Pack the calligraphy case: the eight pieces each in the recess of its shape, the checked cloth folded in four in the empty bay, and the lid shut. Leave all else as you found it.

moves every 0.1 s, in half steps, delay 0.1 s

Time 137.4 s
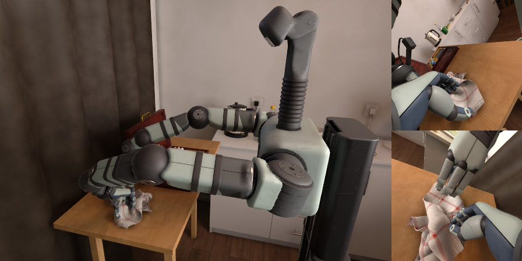C520 R438647457535593511429534439000t514537602i518549604m503550604r490548602e505567477 L438641431501600502451503413052t512493604i517428605m504428605r490427602e478563372

Rt500503499i499496499m500498500 L506546500
Rr500499500 L504542501
Rt500504499 L502536499
Rr500499500 L502522499
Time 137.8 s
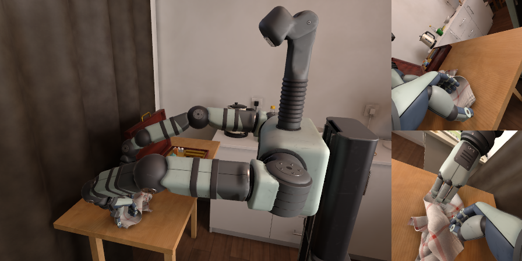C520 R438646457535593511429534439000t513538602i517548605m503548604r490546602e505567478 L439651431501600502447502415053t512494604i517427605m504428605r490427602e478570376

Ri500496499 L504508501
Rm500499500r500499500
Rt501504499r500499500
Ri500495498
Rr500499500
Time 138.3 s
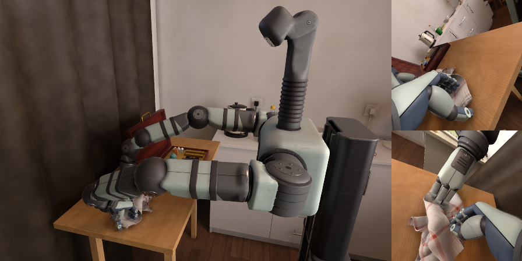C520 R438646457535593511429534439000t513539602i518548605m503547604r490545602e505567478 L439653431501600502448502415053t512494604i517427605m504428605r490427602e478573376

Rt501504498i500494498m500499499
L504502499
Rm500499500 L504504499
L504506499
Rt501504499
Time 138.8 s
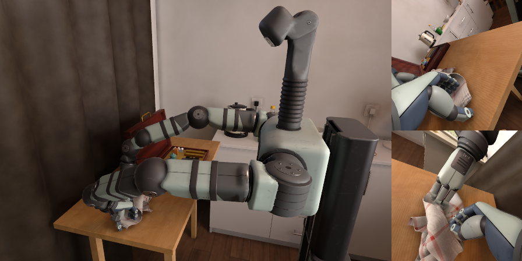C520 R438646457535593511429534439000t513539602i518546604m503546604r490544602e505567477 L439653431501600502448502415053t512494604i517427605m504428605r490427602e478573377

L504506499
L502506499501500498500t501500500
Rr500499500
L504506499
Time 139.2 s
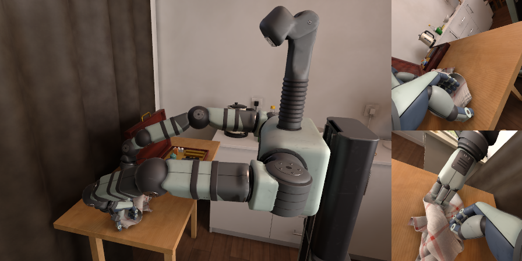C520 R438646457534593511429534439000t513540602i518547605m503546604r490544602e505567477 L438653431501600502448502415054t513494604i517427605m504428605r490427602e478574377

Lt500500501
L506506498498498501500
hold
L504504499
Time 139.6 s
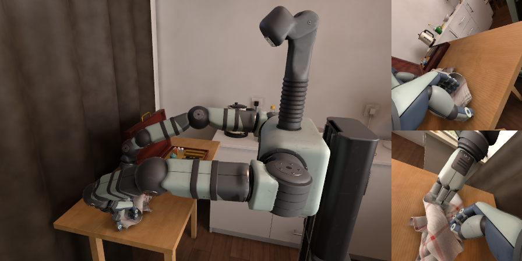C520 R438646457535593511429534439000t513540602i518547605m503546604r490543602e505567477 L439653432500600501448501414054t513494605i517427605m504428605r490427602e478573377

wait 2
Lt499500500
L505504497500500500500
L506506498498502501500
L504504499
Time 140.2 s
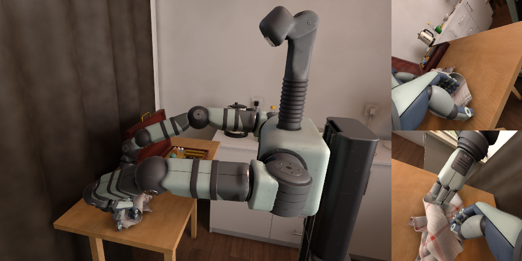C520 R438646457535593511429534439000t513540602i518547605m503546604r490543602e505567477 L439653431500600501448500415053t512494605i517427605m504428605r490427602e478573377

Lt500500499
Lm500499500
Lt499500499
Lm499499501
L504504499
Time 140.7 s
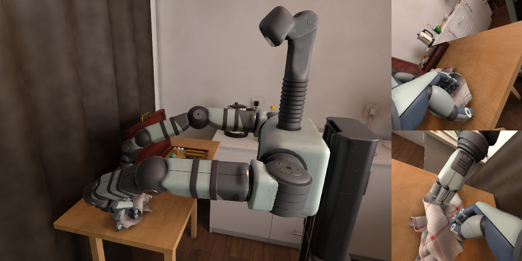C520 R438646457535593511429534439000t513540602i518547605m503546604r490543602e505567477 L439653431500600500447500415054t513494604i517427605m504428605r490427602e478573378

Lt500497500i500502500m500500501r500501500
Lt500496500r500505500
L504504499498498501500t501491500i500505500m500502500r500507500
Lt501487500i500507500m500504500
Lt501488500i500507500m500504500r500504500
